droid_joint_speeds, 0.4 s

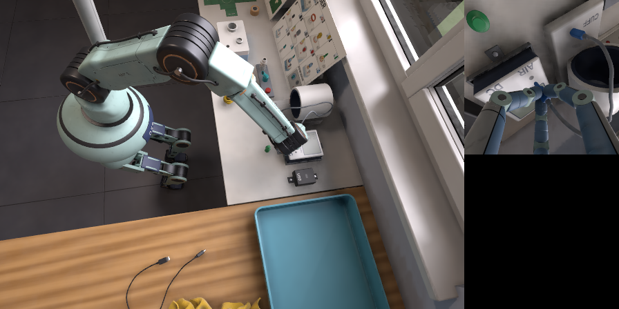R joints 16 42 84 52 44 -102, 609 -55 99, 33 43 -84, 58 61 54, 6, tips 0 -8 144, 11 5 145, -11 5 145. Torso joints 198. Base. Camera 352 -428 913, 2 33 -94, 100 2 3

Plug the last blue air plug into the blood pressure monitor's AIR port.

[-0.03, 0.04, -0.05, -0.12, -0.03, 0.16, 1.00, 0.000, 0.000, 0.000, 0.000, 0.000, 0.000, 0.000, 0.000, 0.000, 0.000, 0.000, 0.000, 0.000]
